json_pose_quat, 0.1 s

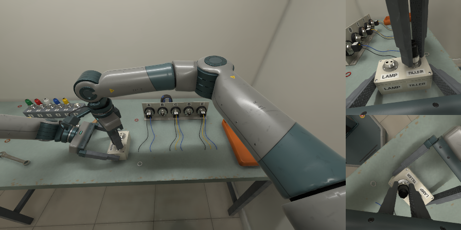R 489 190 873, 0 0 -100, 76 65 0, 27. L 516 199 828, 1 -88 -47, -100 0 0, 120. Base. Head -5 41. Camera 139 -4 1320, 75 -7 -66, -9 -100 0
{"right": {"position": [0.489, 0.190, 0.873], "rotation": [0.001, -0.420, -0.908, 0.001], "gripper": 0.027}, "left": {"position": [0.516, 0.199, 0.828], "rotation": [0.363, 0.606, -0.605, 0.367], "gripper": 0.120}, "base": [0.000, 0.000, 0.000], "head": [-0.086, 0.720]}

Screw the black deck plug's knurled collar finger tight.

{"right": {"position": [0.488, 0.188, 0.873], "rotation": [0.001, -0.680, -0.733, 0.001], "gripper": 0.000}, "left": {"position": [0.517, 0.199, 0.828], "rotation": [0.363, 0.607, -0.604, 0.367], "gripper": 0.110}}
